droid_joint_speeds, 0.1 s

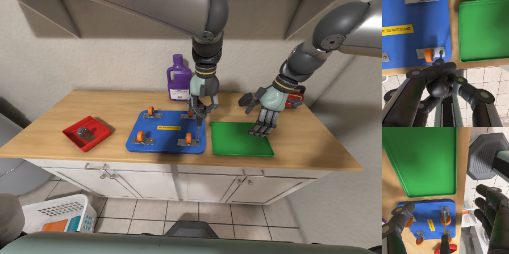R joints 137 48 -123 111 -69 36 -26, 492 -223 197, 0 23 -97, -100 0 0, 100, tips 0 -61 146, 23 57 147, 0 57 147, -23 57 147. L joints 145 0 -128 94 -46 49 -93, 506 -30 229, 4 -2 -100, -17 -98 1, 25, tips 0 11 145, 23 7 141, 0 -32 146, -23 9 142. Torso joints 696. Base. Camera 134 1 542, 68 3 -74, 4 -100 0

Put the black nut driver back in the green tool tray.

[0.29, 0.44, 0.14, -0.11, -0.05, 0.53, -0.17, 0.33, 0.000, 0.019, 0.001, 0.000, -0.031, 0.000, 0.000, -0.031, 0.000, 0.000, -0.033, 0.000, 0.06, -0.02, 0.00, -0.08, -0.05, 0.13, -0.02, 0.92, 0.000, 0.000, 0.000, 0.000, 0.000, 0.000, 0.000, 0.000, 0.000, 0.000, 0.000, 0.000, 0.000, 0.000, 0.000, 0.00]
